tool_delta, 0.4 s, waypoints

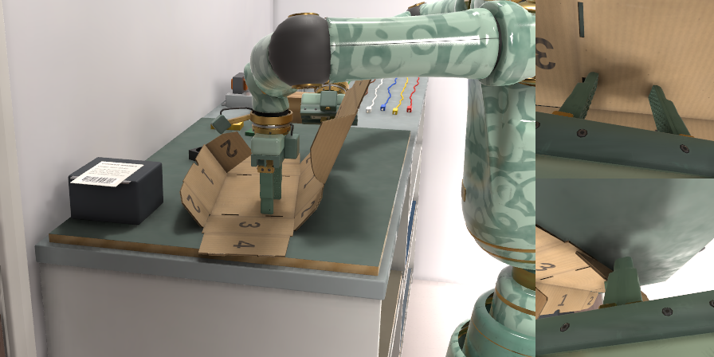R 116 426 1457, -10 73 -67, 99 -2 -16, 0. L 9 449 1252, 1 100 0, 19 0 98, 64. Base. Camera 478, 0 31 95, 100 -1 0

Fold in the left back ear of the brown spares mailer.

R498487495494500495501 L501500513500500500501 B500500500
